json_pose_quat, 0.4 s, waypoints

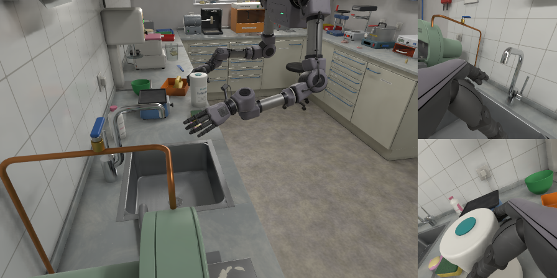R 449 -182 300, 22 86 -47, 97 -25 0, 96, tips 15 -14 122, 26 104 125, 5 101 125, -16 101 122, -39 98 105. L 566 433 352, 79 -26 -56, -48 -82 -30, 96, tips 15 12 123, 26 -105 124, 5 -106 125, -16 -106 122, -40 -102 103. Base. Camera 689 1346 828, -17 -84 -51, -98 20 0
{"right": {"position": [0.449, -0.182, 0.300], "rotation": [0.317, -0.676, -0.526, -0.408], "gripper": 0.096, "thumb": [0.015, -0.014, 0.122], "index": [0.026, 0.104, 0.125], "middle": [0.005, 0.101, 0.125], "ring": [-0.016, 0.101, 0.122], "little": [-0.039, 0.098, 0.105]}, "left": {"position": [0.566, 0.433, 0.352], "rotation": [0.014, -0.832, 0.297, -0.469], "gripper": 0.096, "thumb": [0.015, 0.012, 0.123], "index": [0.026, -0.105, 0.124], "middle": [0.005, -0.106, 0.125], "ring": [-0.016, -0.106, 0.122], "little": [-0.040, -0.102, 0.103]}, "base": [0.000, 0.000, 0.000]}

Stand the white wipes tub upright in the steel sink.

{"right": {"position": [0.448, -0.181, 0.299], "rotation": [0.315, -0.678, -0.524, -0.408], "gripper": 0.085, "thumb": [0.015, -0.006, 0.125], "index": [0.026, 0.100, 0.126], "middle": [0.005, 0.092, 0.125], "ring": [-0.015, 0.094, 0.122], "little": [-0.038, 0.091, 0.109]}}
